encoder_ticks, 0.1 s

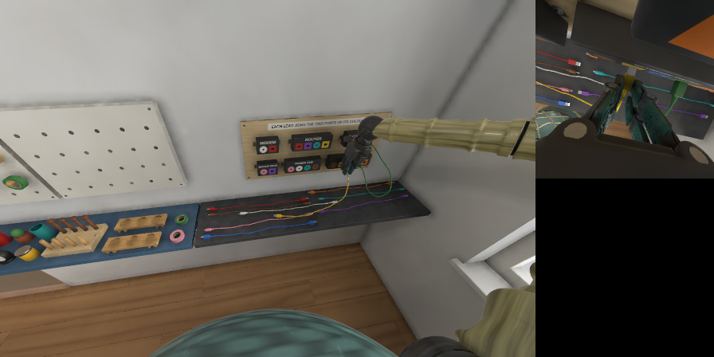R joints 132 63 39 105 -83 -63 33, 747 -464 928, 24 0 -97, 2 -100 0, 14. Torso joints 576. Base. Camera 133 -12 1434, 76 -10 -65, -13 -99 0
3549,2769,2496,3240,1099,1330,2424,14,576,0,0,2048

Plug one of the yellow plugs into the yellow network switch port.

3546,2763,2498,3231,1104,1332,2419,0,576,0,0,2048
